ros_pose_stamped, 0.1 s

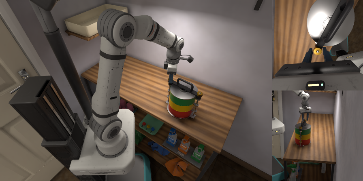R 394 320 212, 0 0 -100, -20 -98 0, 35. Base. Camera 236 -379 810, -5 72 -70, 100 0 -7
pose: {position: {x: 0.3942, y: 0.3200, z: 0.2122}, orientation: {x: -0.995, y: 0.101, z: 0.002, w: 0.001}}
gripper: {position: 0.0352}
base: {forward: 0.0000, left: 0.0000, turn_left: 0.000}

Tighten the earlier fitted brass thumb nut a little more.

pose: {position: {x: 0.3943, y: 0.3200, z: 0.2175}, orientation: {x: -0.995, y: 0.103, z: 0.002, w: 0.002}}
gripper: {position: 0.0418}
base: {forward: 0.0001, left: 0.0000, turn_left: 0.000}
